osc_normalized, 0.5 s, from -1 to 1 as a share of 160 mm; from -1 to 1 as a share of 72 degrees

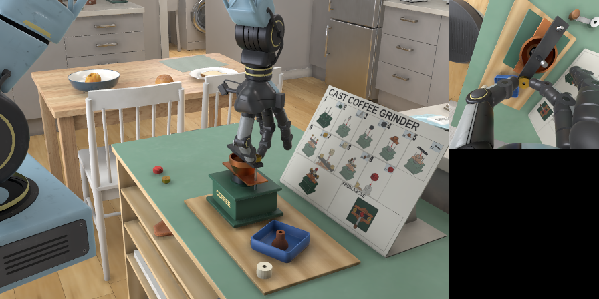R 676 101 972, 0 0 -100, 97 26 0, 18, tips 0 -22 175, 30 94 176, 0 19 177, -30 95 177. Camera -69 -703 1445, 58 71 -39, 78 -63 0

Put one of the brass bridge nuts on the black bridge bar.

[0.000, -0.003, 0.002, -0.003, -0.002, -0.751, 0.96, 0.000, 0.000, 0.000, 0.000, 0.000, 0.000, 0.000, 0.000, 0.000, 0.000, 0.000, 0.000]
